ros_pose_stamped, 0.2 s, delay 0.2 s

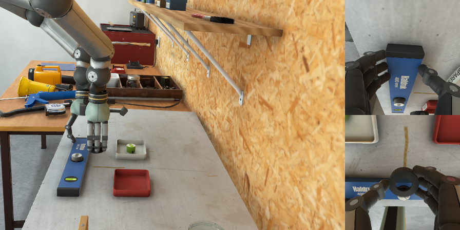R 489 -313 822, 0 1 -100, -26 -97 -1, 48, tips 0 -32 145, 23 26 146, 0 34 147, -23 29 146. L 486 -133 773, -9 -27 -96, 94 -35 2, 53, tips 0 37 145, 23 -35 147, 0 -34 146, -23 -29 146. Base. Camera 147 -1470 1320, 45 84 -30, 89 -45 8
right_pose: {position: {x: 0.4893, y: -0.3125, z: 0.8225}, orientation: {x: -0.991, y: 0.131, z: -0.001, w: 0.003}}
right_gripper: {position: 0.0485}
right_thumb: {thumb_x: 0.0000, thumb_y: -0.0317, thumb_z: 0.1447}
right_index: {index_x: 0.0230, index_y: 0.0262, index_z: 0.1458}
right_middle: {middle_x: 0.0000, middle_y: 0.0345, middle_z: 0.1469}
right_ring: {ring_x: -0.0230, ring_y: 0.0286, ring_z: 0.1460}
left_pose: {position: {x: 0.4857, y: -0.1329, z: 0.7729}, orientation: {x: 0.813, y: 0.564, z: -0.115, w: 0.089}}
left_gripper: {position: 0.0529}
left_thumb: {thumb_x: 0.0000, thumb_y: 0.0368, thumb_z: 0.1446}
left_index: {index_x: 0.0230, index_y: -0.0350, index_z: 0.1468}
left_middle: {middle_x: 0.0000, middle_y: -0.0338, middle_z: 0.1465}
left_ring: {ring_x: -0.0230, ring_y: -0.0287, ring_z: 0.1463}
base: {forward: 0.0000, left: 0.0000, turn_left: 0.000}

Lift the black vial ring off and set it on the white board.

right_pose: {position: {x: 0.5188, y: -0.3226, z: 0.7710}, orientation: {x: -0.932, y: 0.363, z: 0.002, w: 0.004}}
right_gripper: {position: 0.0333}
right_thumb: {thumb_x: 0.0000, thumb_y: -0.0230, thumb_z: 0.1426}
right_index: {index_x: 0.0230, index_y: 0.0267, index_z: 0.1458}
right_middle: {middle_x: 0.0000, middle_y: 0.0258, middle_z: 0.1456}
right_ring: {ring_x: -0.0230, ring_y: 0.0255, ring_z: 0.1453}
left_pose: {position: {x: 0.4844, y: -0.1340, z: 0.7700}, orientation: {x: 0.813, y: 0.564, z: -0.118, w: 0.085}}
left_gripper: {position: 0.0384}
left_thumb: {thumb_x: 0.0000, thumb_y: 0.0210, thumb_z: 0.1424}
left_index: {index_x: 0.0230, index_y: -0.0236, index_z: 0.1448}
left_middle: {middle_x: 0.0000, middle_y: -0.0240, middle_z: 0.1451}
left_ring: {ring_x: -0.0230, ring_y: -0.0214, ring_z: 0.1443}
base: {forward: 0.0001, left: 0.0000, turn_left: 0.000}
